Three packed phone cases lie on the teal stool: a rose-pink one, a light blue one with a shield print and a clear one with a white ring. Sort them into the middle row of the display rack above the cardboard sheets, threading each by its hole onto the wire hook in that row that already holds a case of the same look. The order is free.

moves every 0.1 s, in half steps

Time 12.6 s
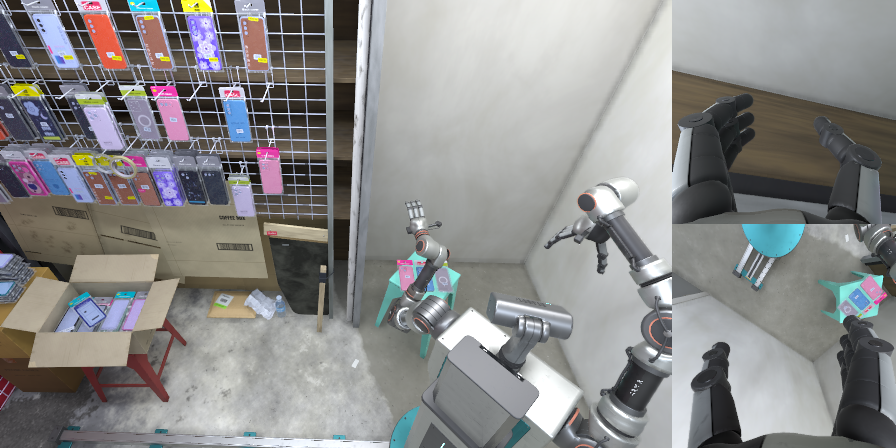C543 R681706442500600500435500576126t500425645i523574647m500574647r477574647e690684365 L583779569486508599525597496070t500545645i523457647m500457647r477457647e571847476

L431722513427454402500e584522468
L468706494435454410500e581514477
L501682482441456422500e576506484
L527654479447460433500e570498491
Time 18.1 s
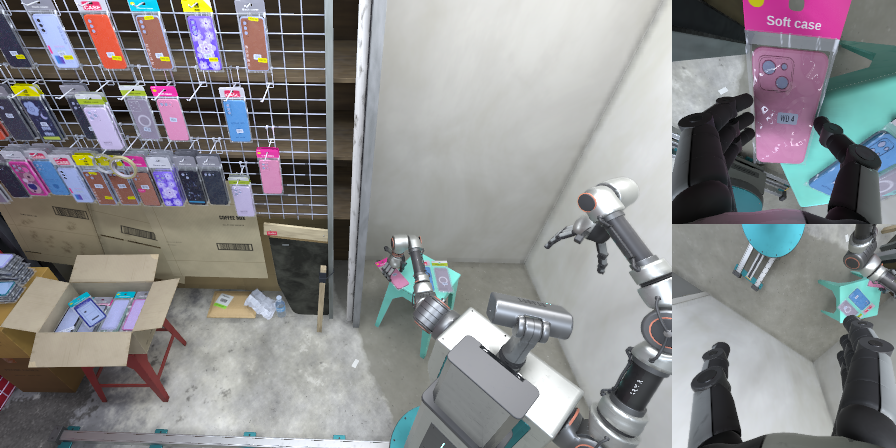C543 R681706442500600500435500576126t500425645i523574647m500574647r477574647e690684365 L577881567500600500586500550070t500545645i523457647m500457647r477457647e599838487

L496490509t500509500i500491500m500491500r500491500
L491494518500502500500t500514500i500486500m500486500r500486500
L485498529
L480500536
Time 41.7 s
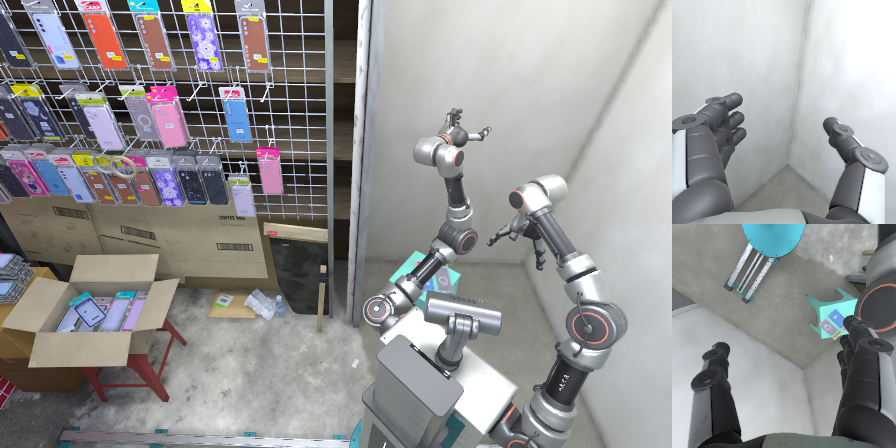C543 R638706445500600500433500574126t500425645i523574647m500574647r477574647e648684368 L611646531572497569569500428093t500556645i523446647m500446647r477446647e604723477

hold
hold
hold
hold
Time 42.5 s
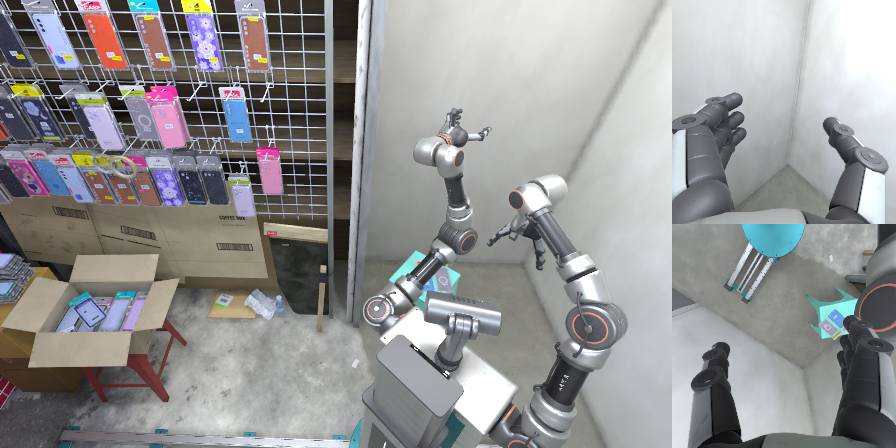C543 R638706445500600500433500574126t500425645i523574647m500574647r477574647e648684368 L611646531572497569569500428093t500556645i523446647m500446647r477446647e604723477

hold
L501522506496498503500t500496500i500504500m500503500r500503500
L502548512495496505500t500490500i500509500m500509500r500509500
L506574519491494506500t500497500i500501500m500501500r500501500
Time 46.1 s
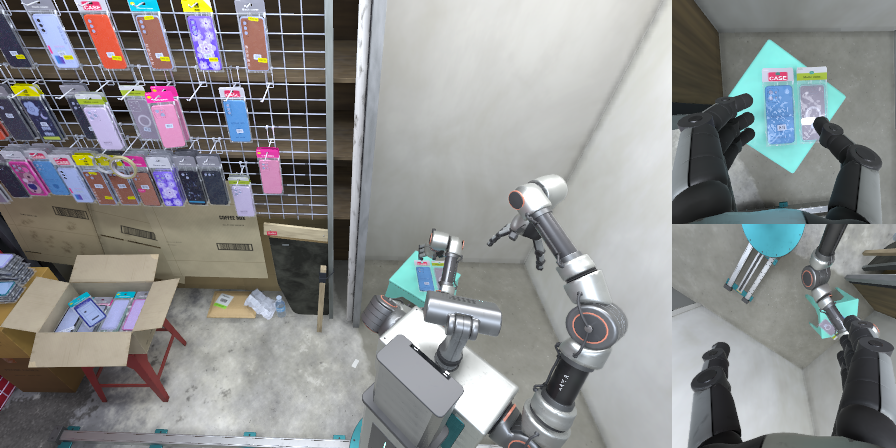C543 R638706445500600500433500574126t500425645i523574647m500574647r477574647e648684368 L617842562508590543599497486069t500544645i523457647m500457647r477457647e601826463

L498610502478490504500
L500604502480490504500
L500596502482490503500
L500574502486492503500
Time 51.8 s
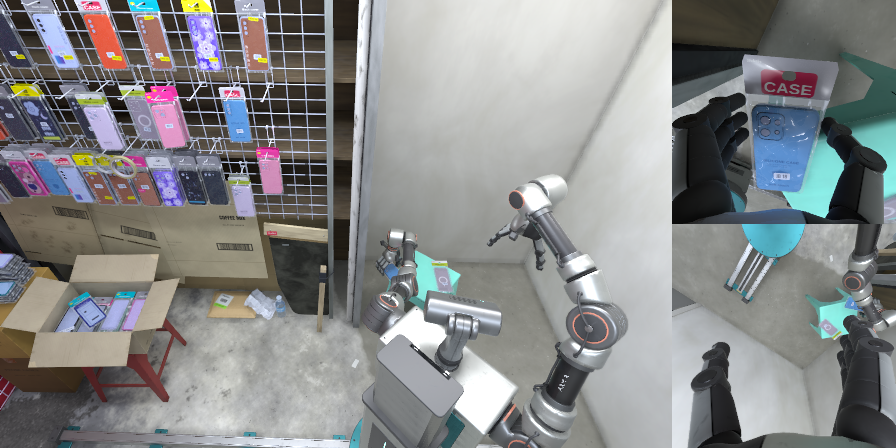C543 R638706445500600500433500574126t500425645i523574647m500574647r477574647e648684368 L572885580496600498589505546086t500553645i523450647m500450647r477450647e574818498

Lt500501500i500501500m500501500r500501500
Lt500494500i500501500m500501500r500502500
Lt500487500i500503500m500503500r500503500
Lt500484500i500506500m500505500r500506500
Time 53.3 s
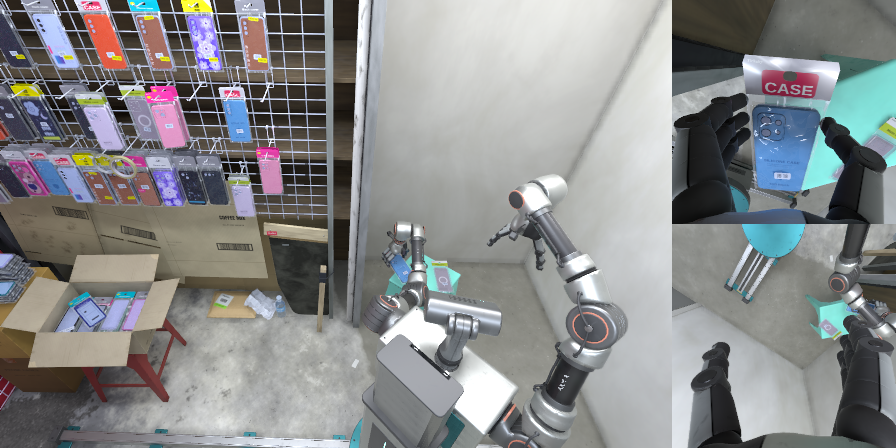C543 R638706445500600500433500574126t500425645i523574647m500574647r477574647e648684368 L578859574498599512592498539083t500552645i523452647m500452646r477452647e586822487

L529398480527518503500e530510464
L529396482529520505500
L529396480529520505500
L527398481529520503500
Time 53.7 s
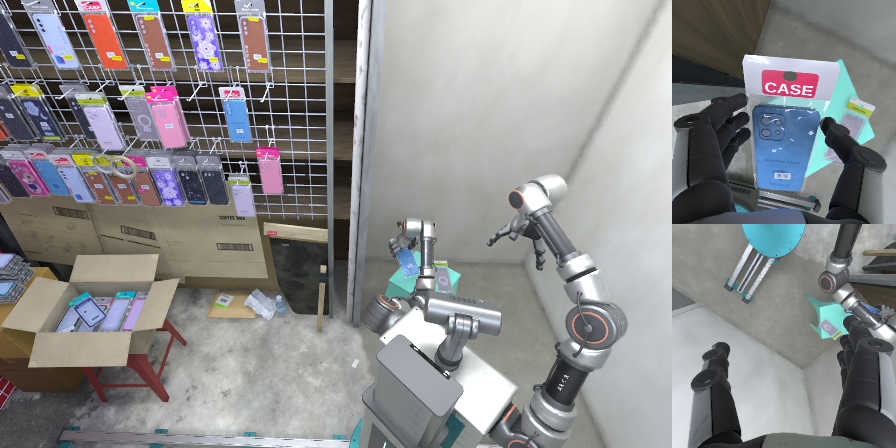C543 R637706445500600500433500574126t500425645i523574647m500574647r477574647e648684368 L584835570498594534597493525083t500552645i523452647m500452646r477452647e592823479

L527398483529520503500
L527398483529520503500
L527398483529520503500e513492494
L529398480529518503500
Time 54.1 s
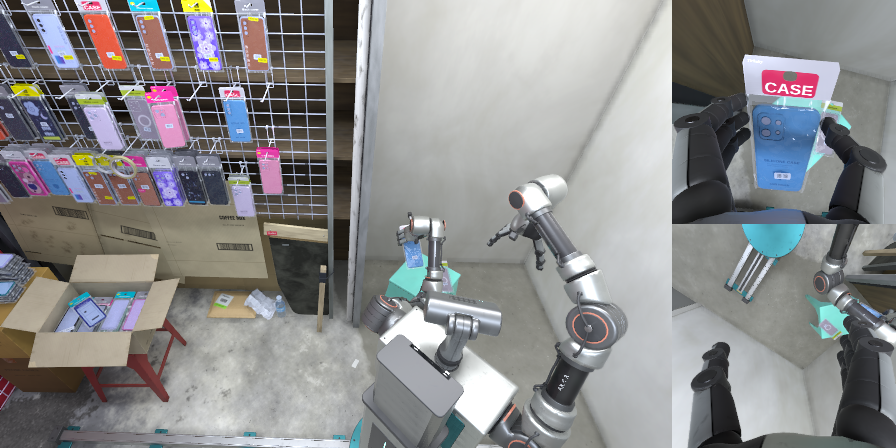C543 R638706445500600500433500574126t500425645i523574647m500574647r477574647e648684368 L590813567503584554599491507083t500552645i523452647m500452646r477452647e597822476

L527400481527518503500
L527400481527518501500
L525400479526518499500
L524398477526518499500e514474510
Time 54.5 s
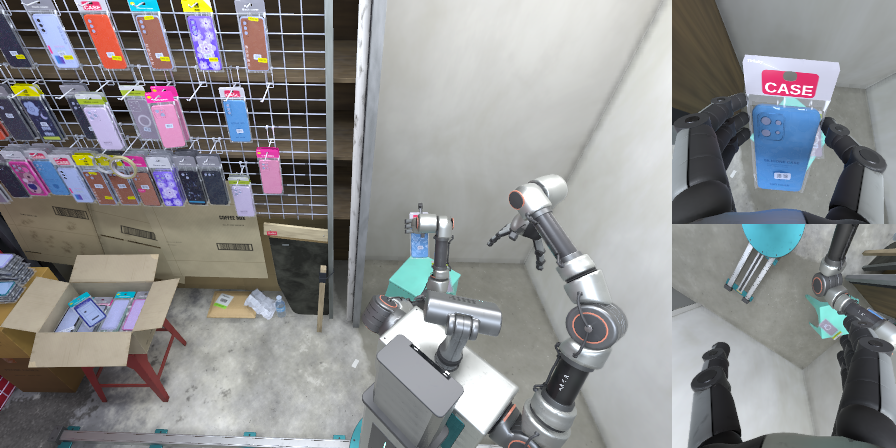C543 R638706445500600500433500574126t500425645i523574647m500574647r477574647e648684368 L596790562511571570599493492083t500552645i523452647m500452646r477452647e601817475

L524400475524516500500e512470512
L524400475522516498500e518464511
L524400473522516498500e520458510
L524400473522516498500e520456510
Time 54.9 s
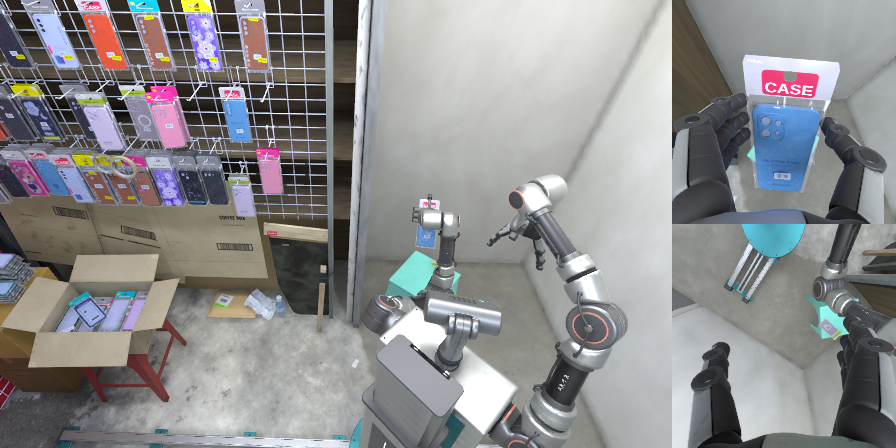C543 R638706445500600500433500574126t500425645i523574647m500574647r477574647e648684368 L602767557521557579598495479083t500552645i523452647m500452646r477452647e605809478

L523400471522516496500e520452510
L523400469519514494500e520448510
L521400470519514494500
L521400470519514494500
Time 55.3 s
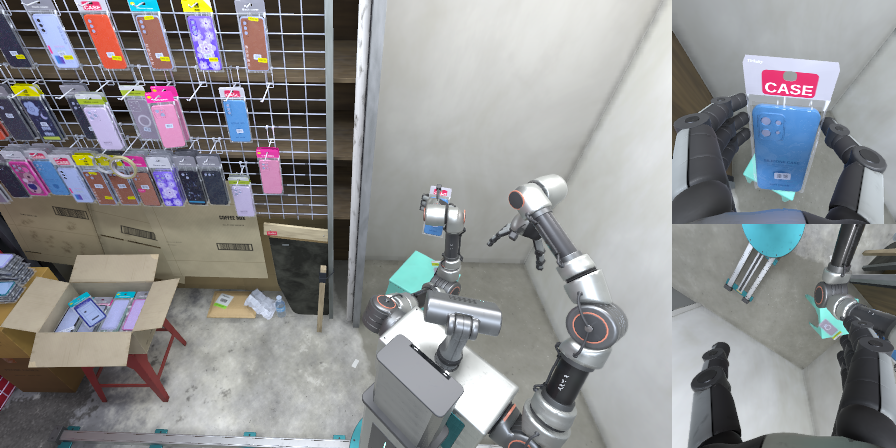C543 R638706445500600500433500574126t500425645i523574647m500574647r477574647e648684368 L607744550531543584594496467083t500552645i523452647m500452646r477452647e609797480

L522402467517514495500
L522402465515514493500
L520402464515512493500e515432503
L520402464515512493500e513434502
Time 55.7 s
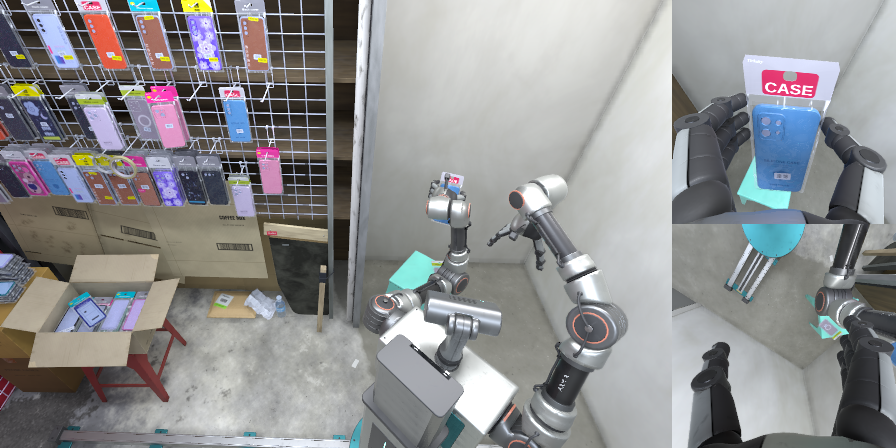C543 R638706445500600500433500574126t500425645i523574647m500574647r477574647e648684368 L612722543541531585590496457083t500552645i523452647m500452646r477452647e613783481

L520402464515512491500e513432495
L519402462515514491500e513432492
L519402462515514491500e508428490
L520402464513512492500
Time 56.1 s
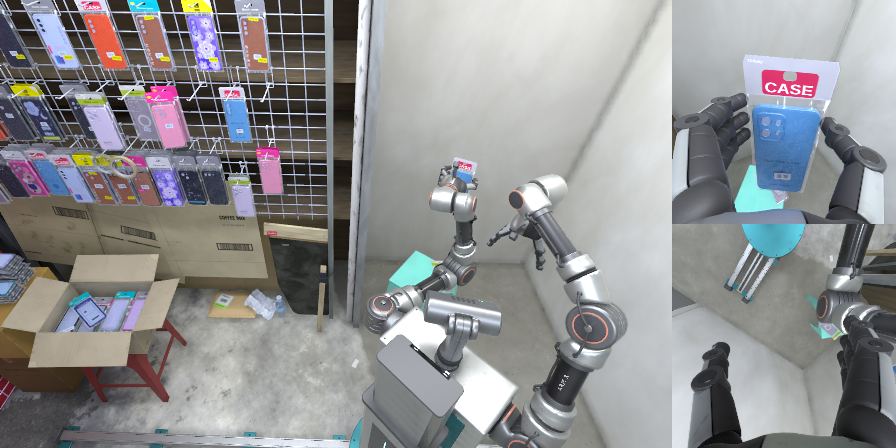C543 R638706445500600500433500574126t500425645i523574647m500574647r477574647e648684368 L616700534551520584586496448083t500552645i523452647m500452646r477452647e616767479

L520402464513512492500
L520402464515512493500
L520402464517512493500
L520402464515512491500
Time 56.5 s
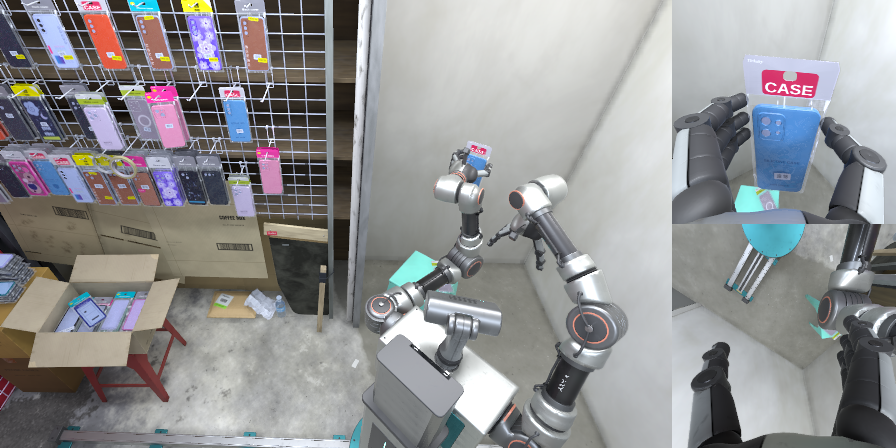C543 R638706445500600500433500574126t500425645i523574647m500574647r477574647e648684368 L621678526559508580580498441083t500552645i523452647m500452646r477452647e617751476

L520402464515514491500e492438487
L520406464515514491500
L517414468513512492500
L514432475511508494500
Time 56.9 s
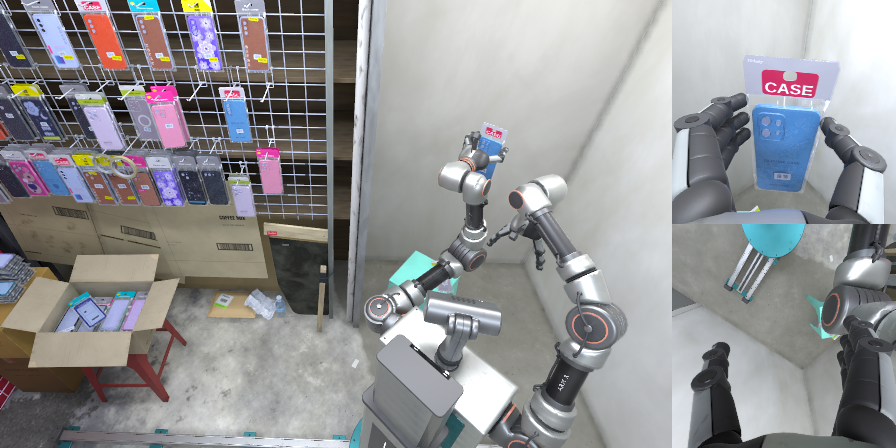C543 R637706445500600500433500574126t500425645i523574647m500574647r477574647e648684368 L625657519567497574574499433083t500552645i523452647m500452646r477452647e615738472

L511454482508506497500
L504478491
L500494498
hold
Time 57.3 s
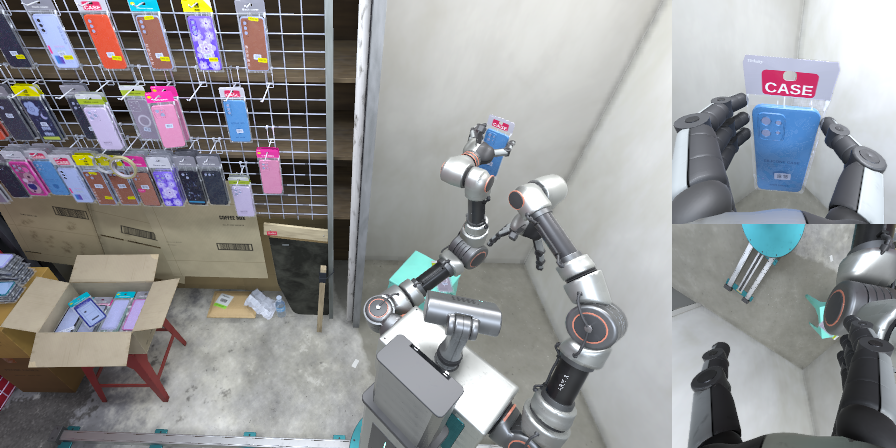C543 R637706445500600500433500574126t500425645i523574647m500574647r477574647e648684368 L627650516569494572572500431083t500552645i523452647m500452646r477452647e614734471

hold
hold
B498502506
B494506516
B490510527
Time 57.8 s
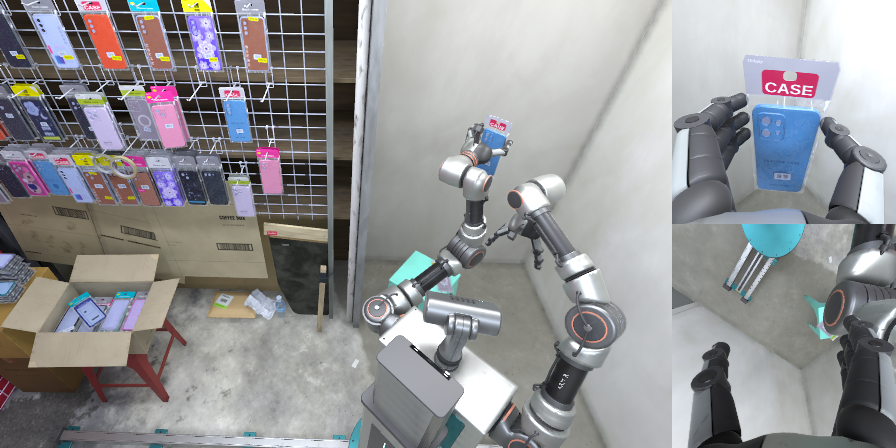C543 R635706446500600500431500573126t500425645i523574647m500574647r477574647e647684370 L623651517567494574574501433083t500552645i523452647m500452646r477452647e610734472

B486514537
B482519547
B479523556
B478527563
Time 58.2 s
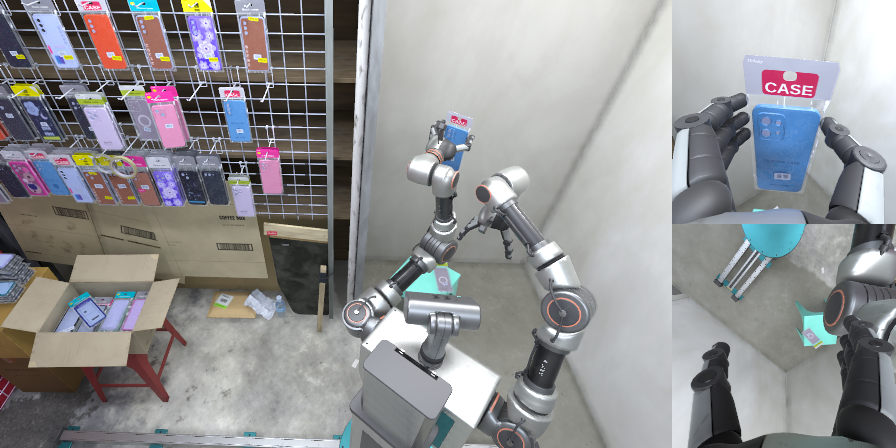C543 R613706455500600500422500562126t500425645i523574647m500574647r477574647e635684381 L591651524556494582583500444083t500552645i523452647m500452646r477452647e585734477

B478531569
B477534573
B477536576
B479539578
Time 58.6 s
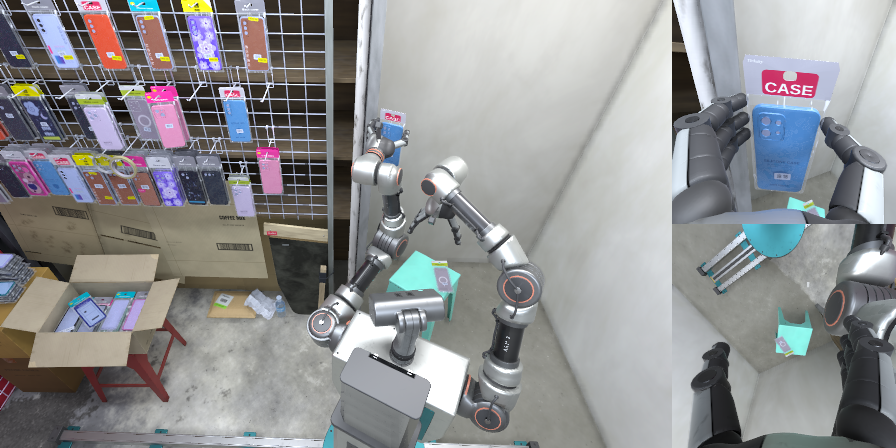C543 R574706466500600500410500543126t500425645i523574647m500574647r477574647e612684399 L537651528537494593593500463083t500552645i523452647m500452646r477452647e542734481

B483540577
B485539575
B488538571
L503498495502500500500 B492536566
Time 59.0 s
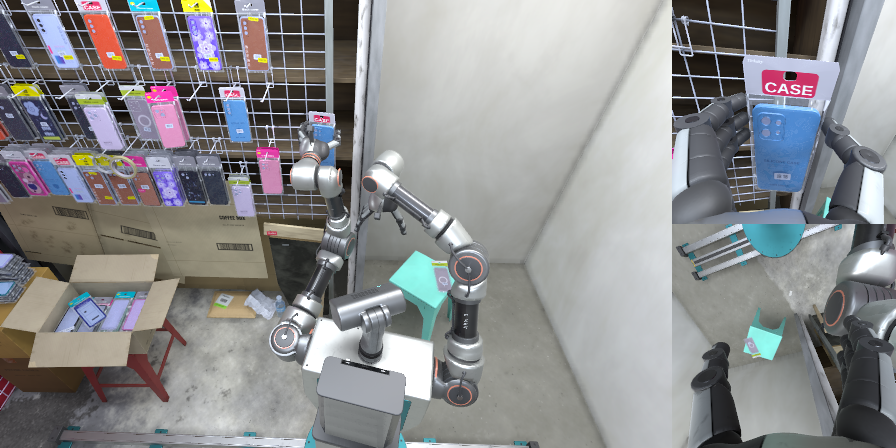C543 R532706472500600500402500522126t500425645i523574647m500574647r477574647e585684416 L481651524514494599599500486083t500552645i523452647m500452646r477452647e497734480

B494532560
B496527552
B498522543
B499517533
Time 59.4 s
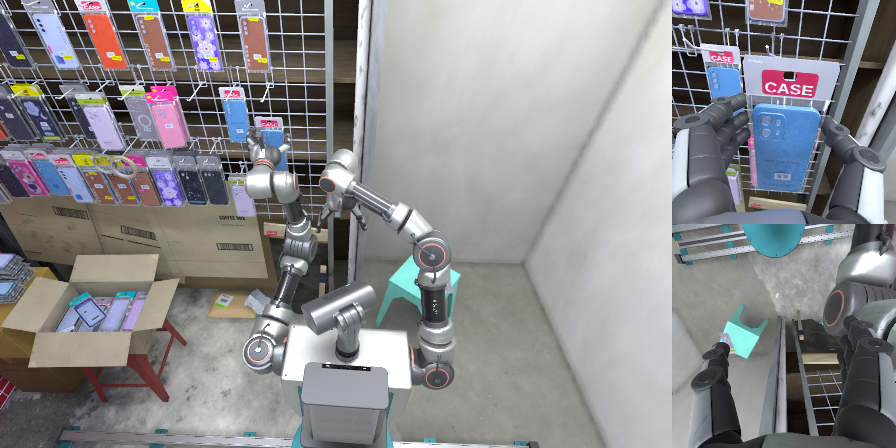C543 R504706473500600500400500507126t500425645i523574647m500574647r477574647e564684426 L447651517500493600600500500083t500552645i523452647m500452646r477452647e467734475

B499512522
L504498501 B500506511
hold
hold
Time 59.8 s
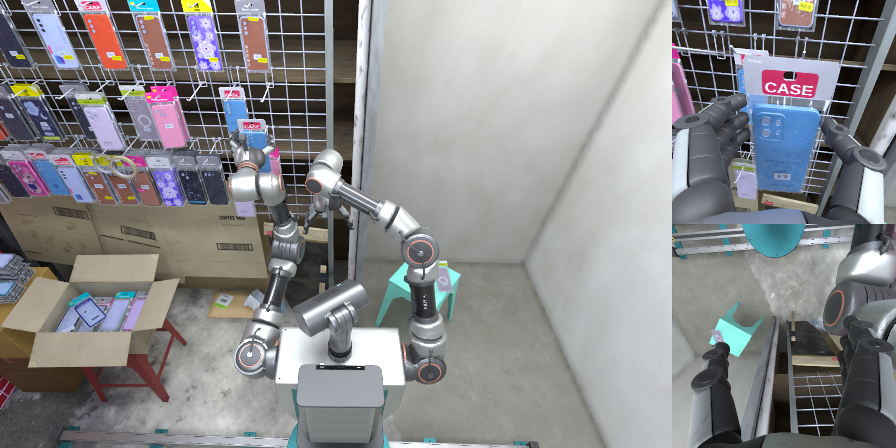C543 R494706473500600500400500501126t500425645i523574647m500574647r477574647e558684428 L434651513494493600600500506083t500552645i523452647m500452646r477452647e459734473

hold
hold
hold
hold
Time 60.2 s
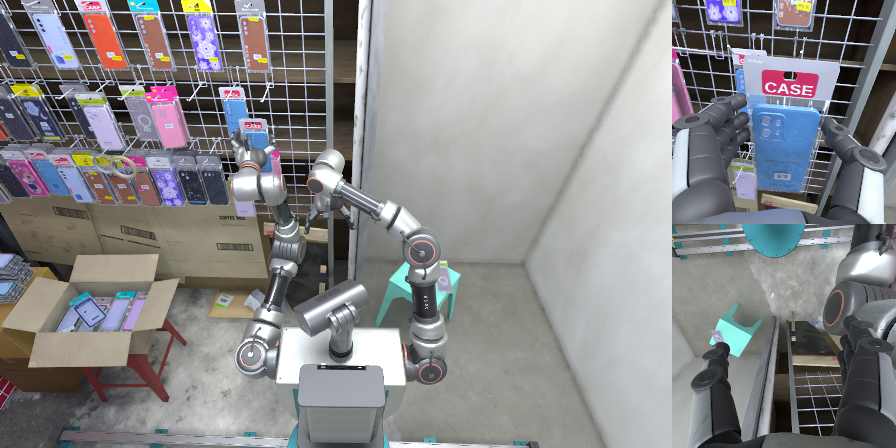C543 R495706472500600500400500501126t500425645i523574647m500574647r477574647e558684428 L435651513494493600600500506083t500552645i523452647m500452646r477452647e460734473

hold
hold
hold
L496500501
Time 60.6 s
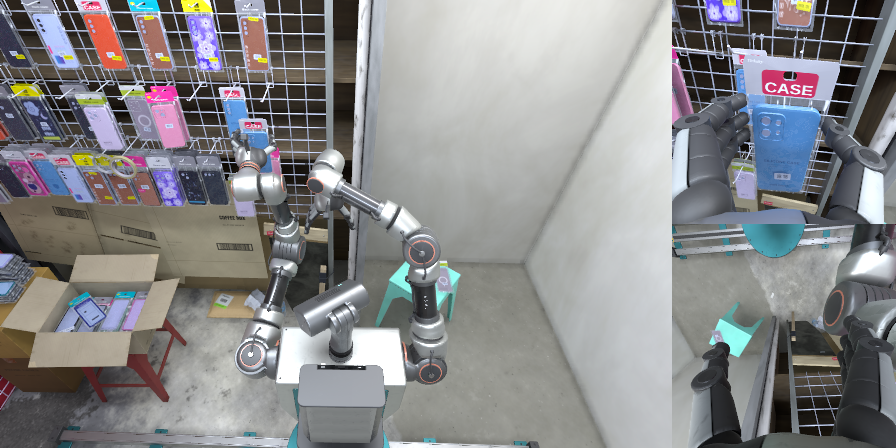C543 R495706472500600500400500501126t500425645i523574647m500574647r477574647e558684428 L435651513494493600600500506083t500552645i523452647m500452646r477452647e460734473

L483500507
L464500515498502500500
L439500523494502499500
L422500531494502499500
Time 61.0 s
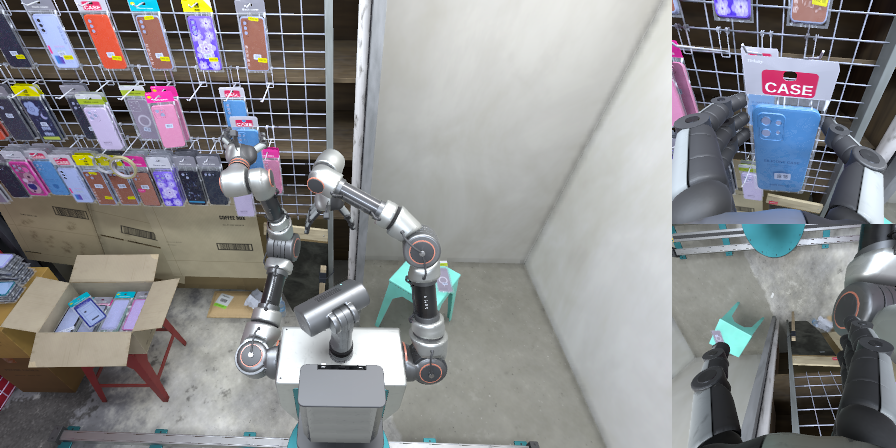C543 R495706473500600500400500501126t500425645i523574647m500574647r477574647e558684428 L427651517495495600600500505083t500552645i523452647m500452646r477452647e455732474

L416500532494504499500
L422500531494504499500
L441500523
L460498516498500500500
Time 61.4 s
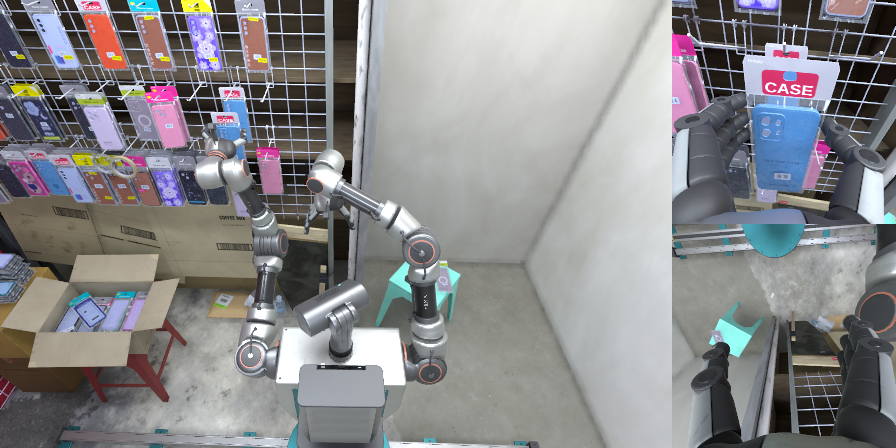C543 R495706473500600500400500501126t500425645i523574647m500574647r477574647e558684428 L410651524497500600600500503083t500552645i523452647m500452646r477452647e444729473

L481498508
L496500501
hold
hold
L501486516
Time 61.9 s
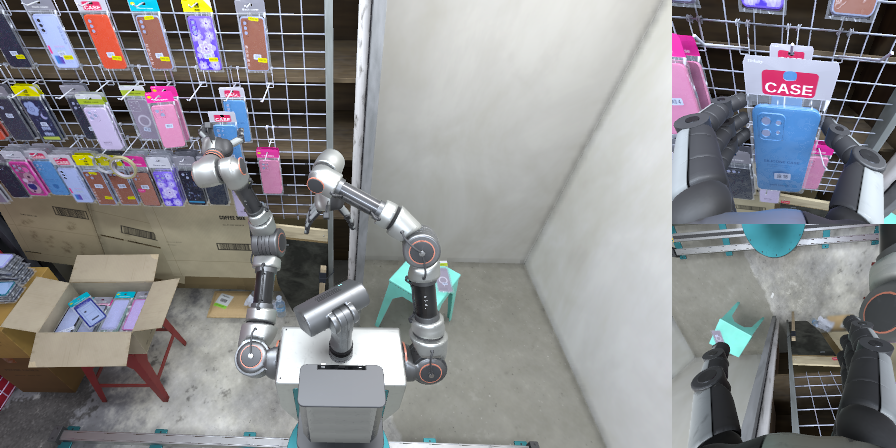C543 R495706473500600500400500501126t500425645i523574647m500574647r477574647e558684428 L409651524497500600600500503083t500552645i523452647m500452646r477452647e442728473

L502472532
L501468536
L500472535
L502482530502500500500
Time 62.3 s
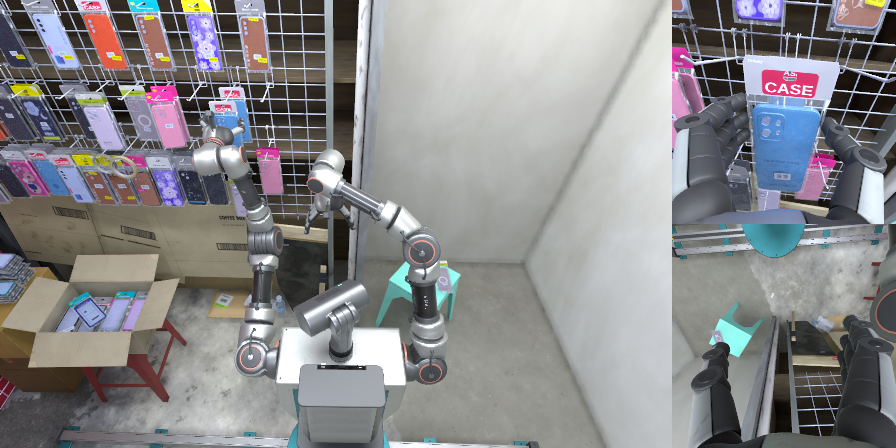C543 R495706472500600500400500501126t500425645i523574647m500574647r477574647e558684428 L409645532497501600600500503083t500552645i523452647m500452646r477452647e440723471

L500492524
L500500520
L502504520
L502506520
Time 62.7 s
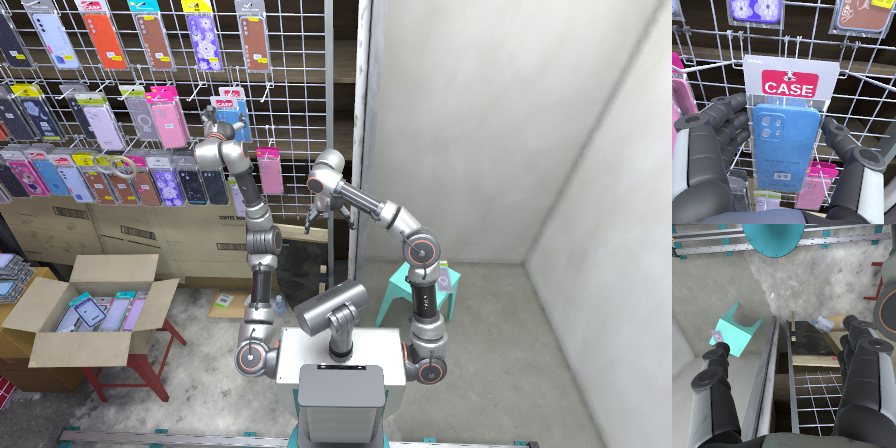C543 R495706473500600500400500501126t500425645i523574647m500574647r477574647e558684428 L409644537497500600600500503083t500552645i523452647m500452646r477452647e440722470

L500510520
L500510520
L500506522
L501502528
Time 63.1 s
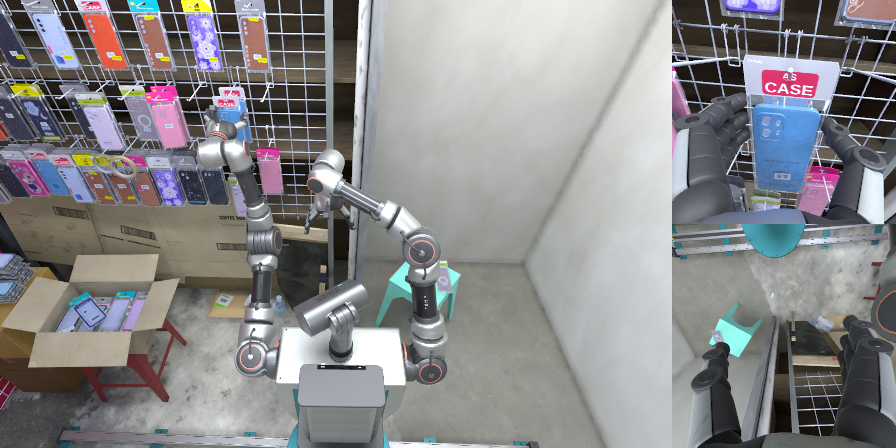C543 R495706473500600500400500501126t500425645i523574647m500574647r477574647e558684428 L409646541497500600600500503083t500552645i523452647m500452646r477452647e440724471

L500500535
L500502533
L501504526
L501502516
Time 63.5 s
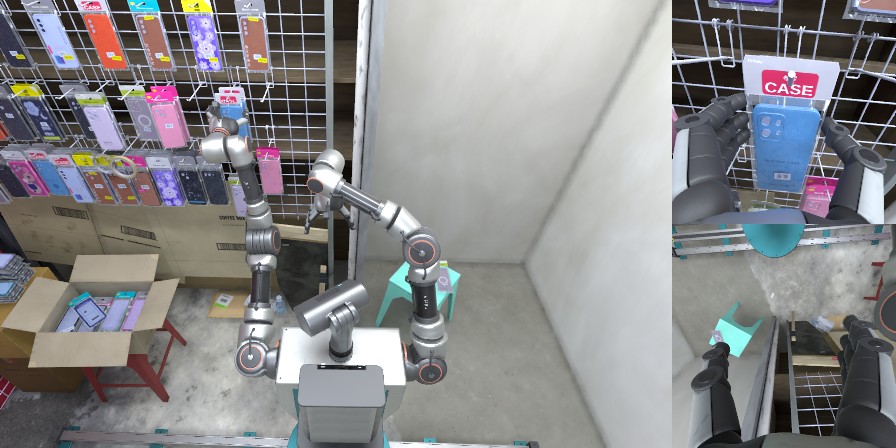C543 R495706473500600500400500501126t500425645i523574647m500574647r477574647e558684428 L409646548497500600600500503083t500552645i523452647m500452646r477452647e439723471

hold
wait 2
Lt500489500i500507500m500506500r500506500
Lt500496500i500502500m500502500r500502500
Lt500501500i500499500m500499500r500499500
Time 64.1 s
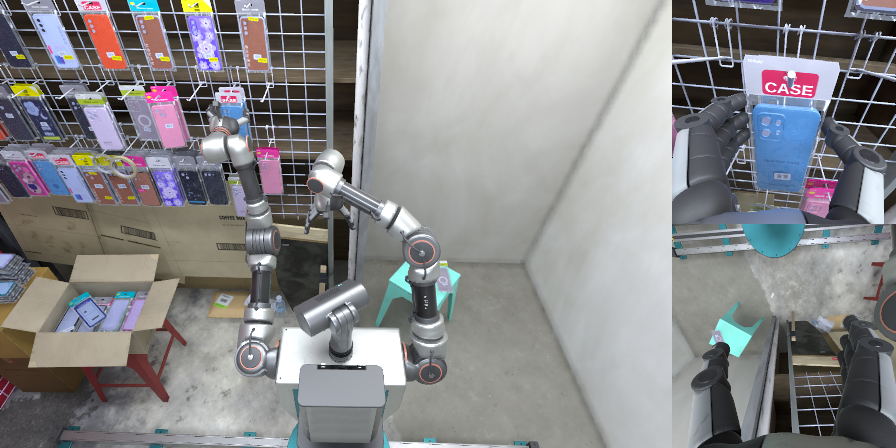C543 R495706473500600500400500501126t500425645i523574647m500574647r477574647e558684428 L409646549497500600600500503084t500553645i523452647m500452646r477452646e439723471

Lt500501500m500498500
Lt500502500i500498500m500498500r500498500
Lt500502500i500497500m500497500r500497500
Lt500504500i500495500m500495500r500495500
Lt500503500
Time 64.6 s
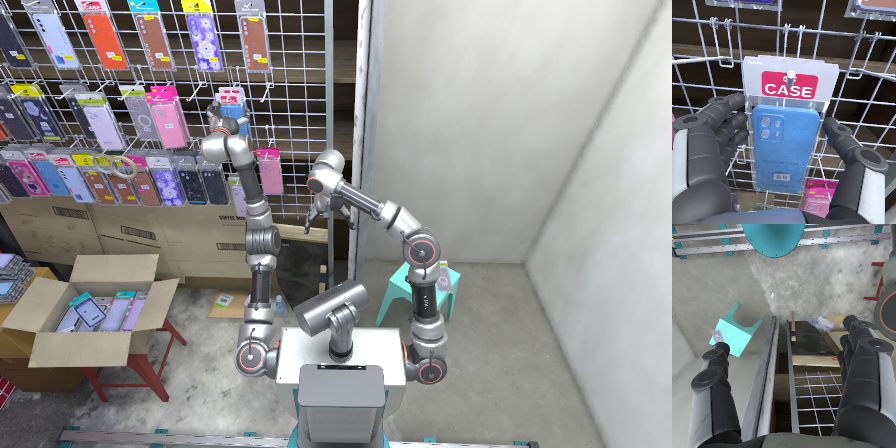C543 R495706473500600500400500501126t500425645i523574647m500574647r477574647e558684428 L409646549497500600600500503090t500556645i523448647m500448647r477448647e439723471

Lt500501500
hold
hold
hold
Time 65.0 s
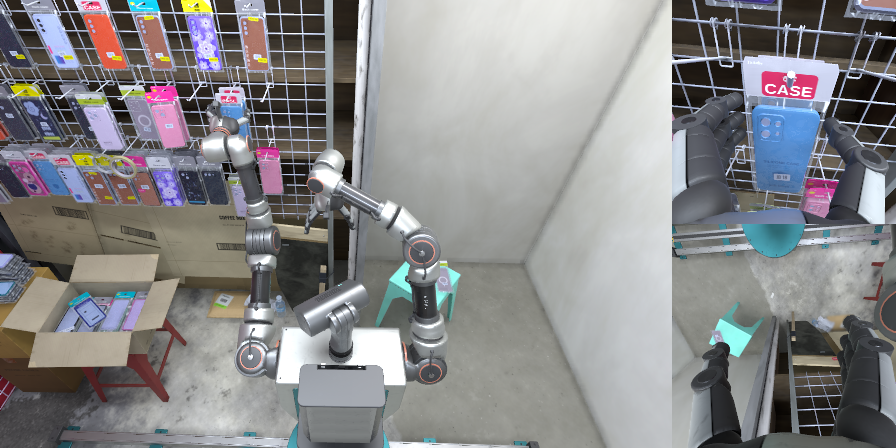C543 R495706473500600500400500501126t500425645i523574647m500574647r477574647e558684428 L409646549497500600600500503093t500557645i523446647m500446647r477446647e439723471

L502502500
hold
hold
hold
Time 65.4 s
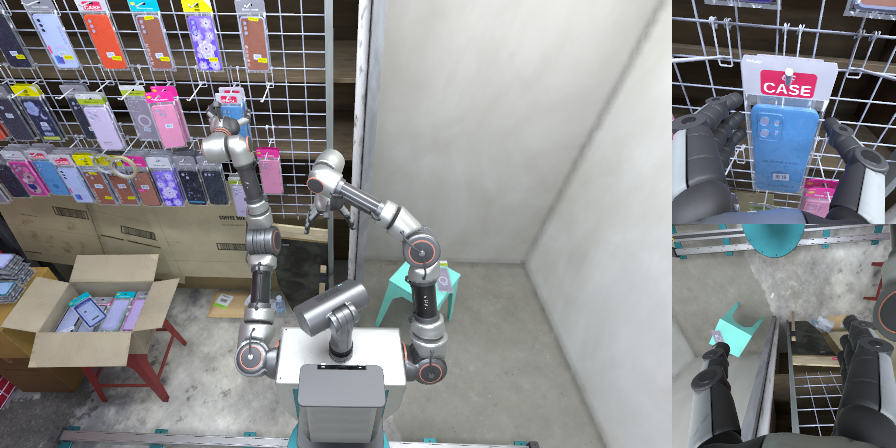C543 R495706473500600500400500501126t500425645i523574647m500574647r477574647e558684428 L409646549497500600600500503093t500557645i523446647m500446647r477446647e439724471

L499500496
L501500482
L500500465
L499500449
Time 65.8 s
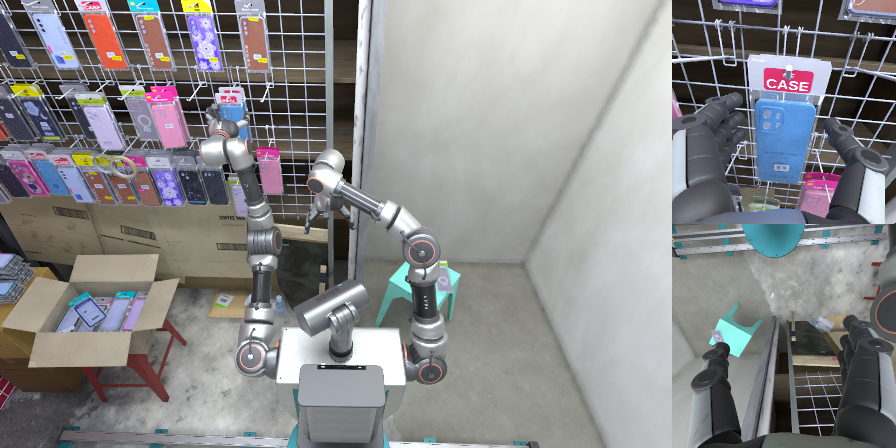C543 R495706473500600500400500501126t500425645i523574647m500574647r477574647e558684428 L409646544497500600600500503093t500557645i523446647m500446647r477446647e440725471

L501500439
L515500426500502500500
L531500417502504500500
L542498417502506500500e526504499
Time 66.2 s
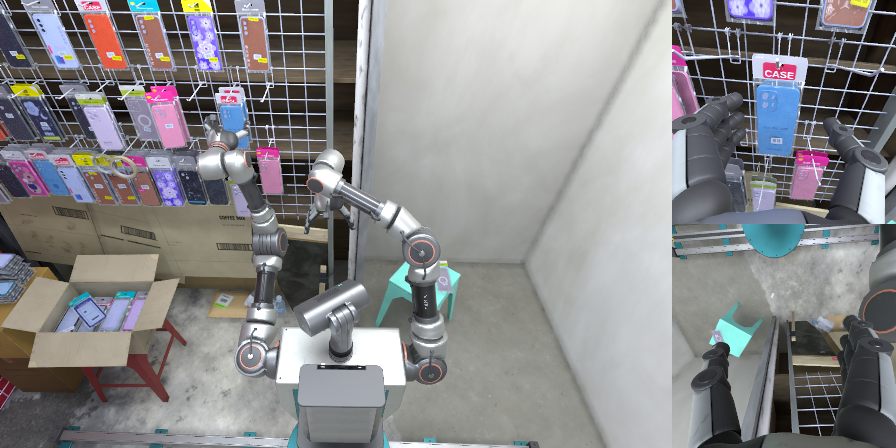C543 R495706473500600500400500501126t500425645i523574647m500574647r477574647e558684428 L414646527499498600600500501093t500557645i523446647m500446647r477446647e444726472

L545498425502506502500
L534500443502506502500
L524500463
L511500482
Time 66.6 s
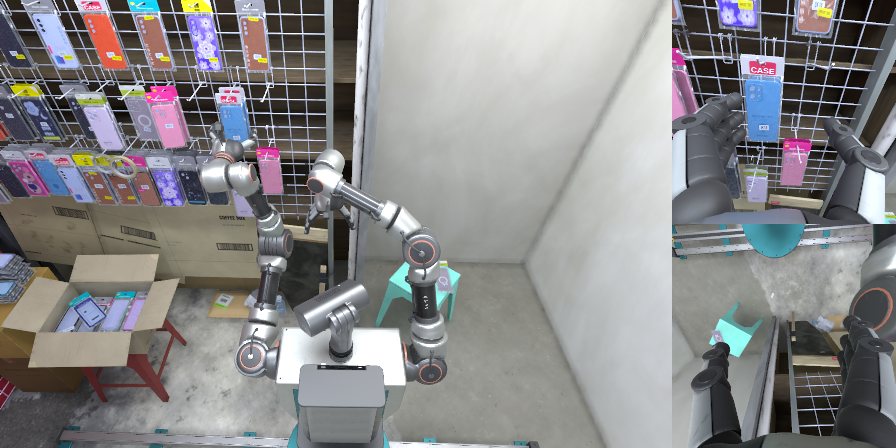C543 R495706472500600500400500501126t500425645i523574647m500574647r477574647e558684428 L420646515502496600600500498093t500557645i523446647m500446647r477446647e449726472

hold
hold
L500500502
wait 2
B500499498
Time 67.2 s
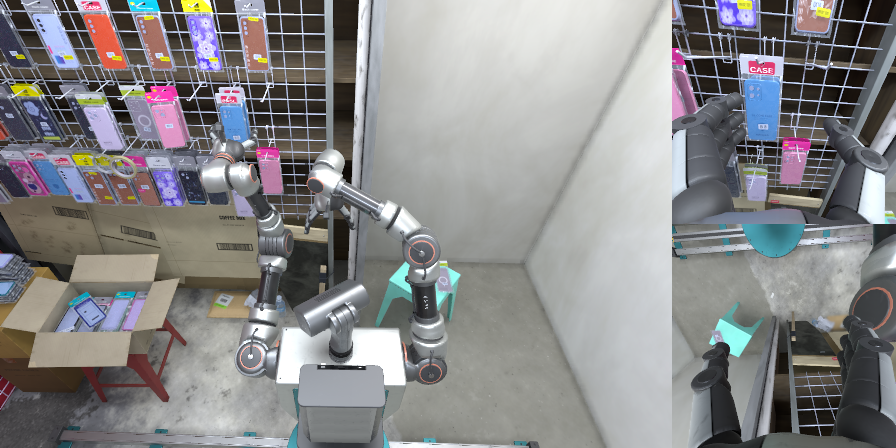C543 R495706472500600500400500501126t500425645i523574647m500574647r477574647e558684428 L421646515502497600600500498093t500557645i523446647m500446647r477446647e449726471

B500495491
B500490481
B500484470
B500478460
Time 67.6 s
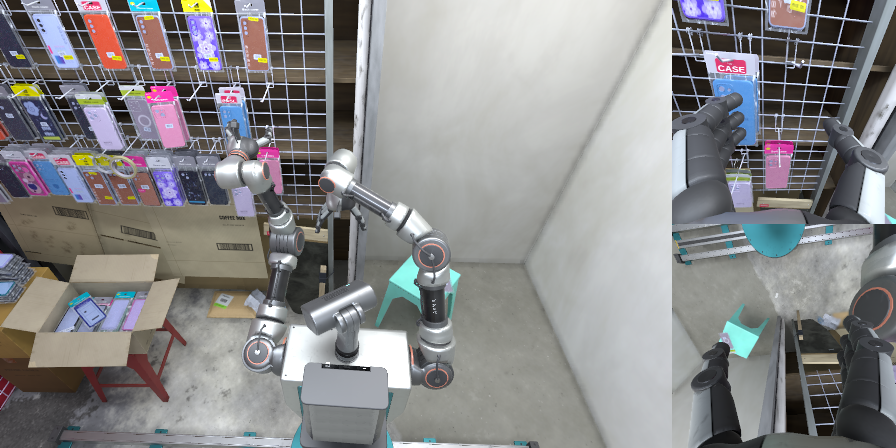C543 R507706473500600500400500508126t500425645i523574647m500574647r477574647e565684425 L436646521509497600600500491093t500557645i523446647m500446647r477446647e459726474

B501473452
B502469445
B503466438
B506462432
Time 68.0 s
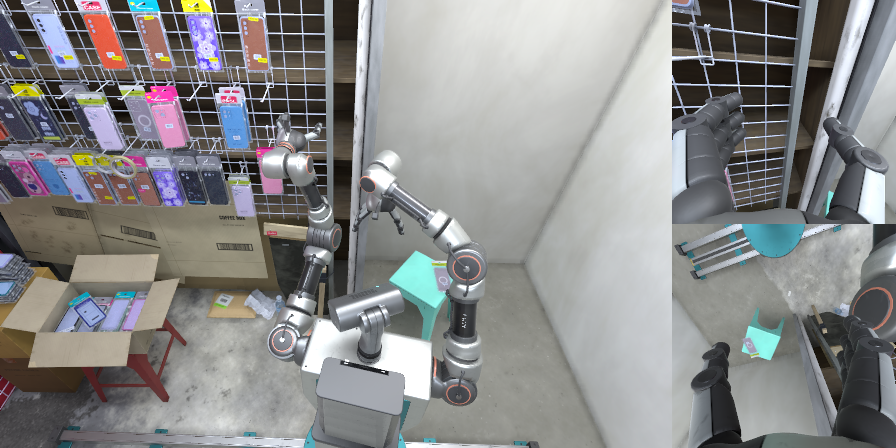C543 R539706471500600500403500526126t500425645i523574647m500574647r477574647e587684414 L478646531527497596596500473093t500557645i523446647m500446647r477446647e490726480

B509459427
B511457424
B514457422
B517458421
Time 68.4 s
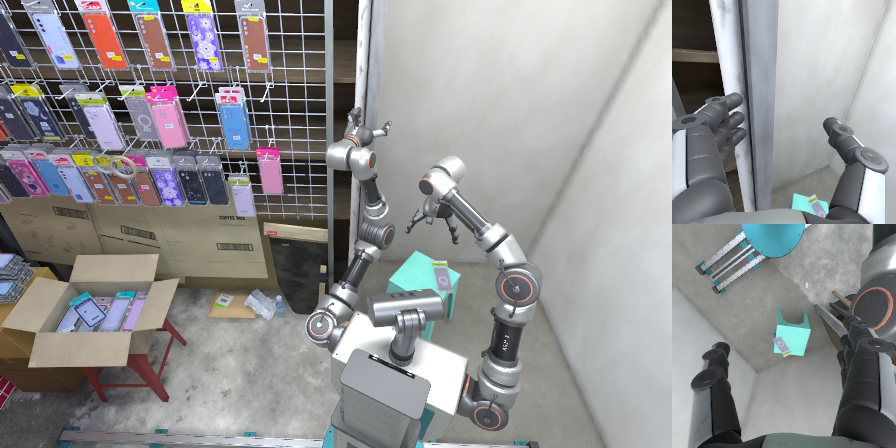C543 R583706464500600500412500548126t500425645i523574647m500574647r477574647e615684398 L537646536548497587587500451093t500557645i523446647m500446647r477446647e536726484

B519459422
B521461424
B522465428
B522469432
